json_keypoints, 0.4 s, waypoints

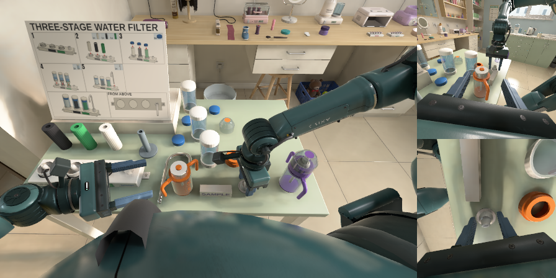R 305 -209 17, -2 -1 -100, 99 -10 -2, 46. L 344 51 135, 6 -98 -20, -99 -3 -15, 69. Base. Head -19 50. Camera 102 -25 517, 61 -21 -76, -32 -95 0
{"right": {"points": [306.9, -207.9, 137.4, 271.7, -206.2, 18.0, 337.5, -212.7, 16.8]}, "left": {"points": [336.8, 167.8, 159.6, 300.0, 49.3, 128.8, 387.7, 51.9, 141.6]}, "base": [0.0, 0.0, 0.000], "head": [-0.325, 0.868]}

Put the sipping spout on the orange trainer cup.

{"right": {"points": [306.9, -207.9, 137.2, 271.7, -206.2, 17.8, 337.6, -212.7, 16.6]}, "left": {"points": [324.4, 153.8, 119.4, 306.5, 28.8, 98.9, 393.1, 48.0, 97.8]}}
